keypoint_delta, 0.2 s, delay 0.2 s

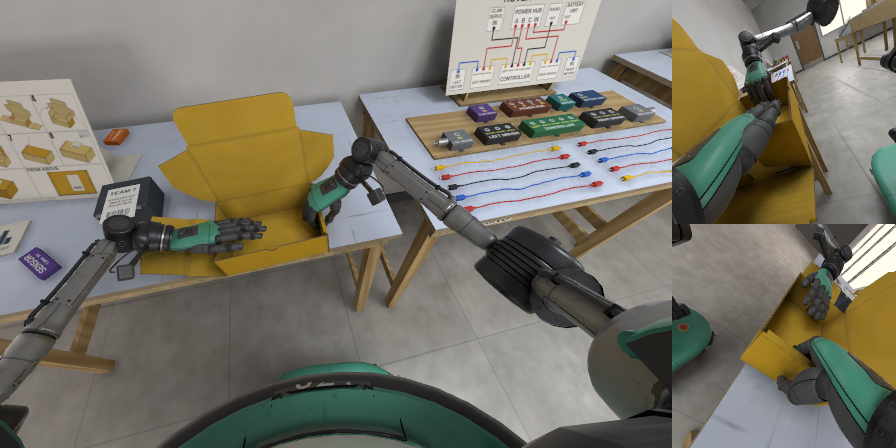R -24 521 378, 1 100 0, -97 1 -25, 3, tips 16 49 121, 21 67 124, 4 68 124, -12 68 121, -27 69 109. L -246 543 284, 47 88 -8, -83 41 -38, 28, tips 49 -106 74, 27 -144 97, 4 -153 102, -18 -145 97, -40 -123 85. Base. Head -5 50. Camera 1337, 0 81 58, 100 -1 0

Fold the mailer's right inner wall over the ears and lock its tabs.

R496500499494501498503501501t500503499i500498499m500499499r500500500l499500500 L500506500501500497501500497t501500501m500500501r500500500l501500500 B500500500
